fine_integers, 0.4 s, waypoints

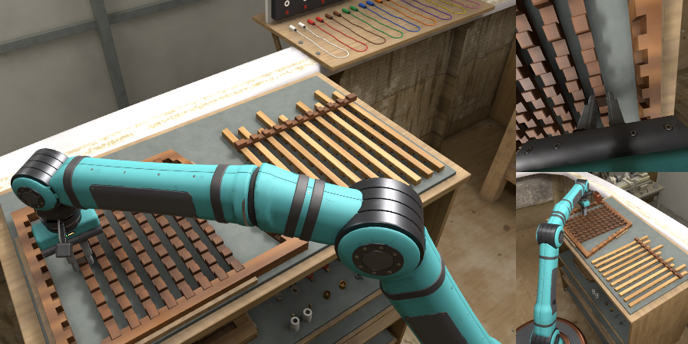R 517 731 32, 0 0 -100, -25 97 0, 17. Camera -143 564 788, 70 -22 -67, -32 -95 -2
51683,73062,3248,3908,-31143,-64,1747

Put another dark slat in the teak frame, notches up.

51711,73048,3260,3901,-31145,-26,2847
